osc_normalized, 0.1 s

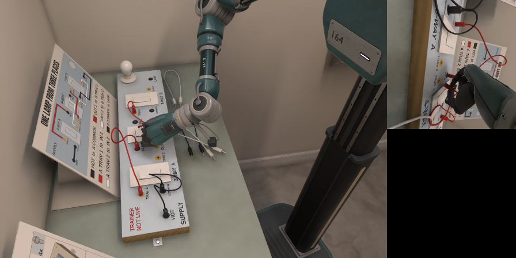R 472 -266 66, 29 -72 -62, 91 41 -4, 1, tips 18 35 106, 19 56 108, 7 45 63, -10 43 56, -22 42 51. Base. Camera 609 394 787, -28 -63 -72, -92 39 1

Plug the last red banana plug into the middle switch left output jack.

[-0.008, 0.005, -0.003, 0.000, 0.000, 0.000, 1.00, 0.000, 0.000, 0.000, 0.000, 0.000, 0.000, 0.000, 0.000, 0.000, 0.000, 0.000, 0.000, 0.000, 0.000, 0.000, 0.000, 0.000, 0.000]
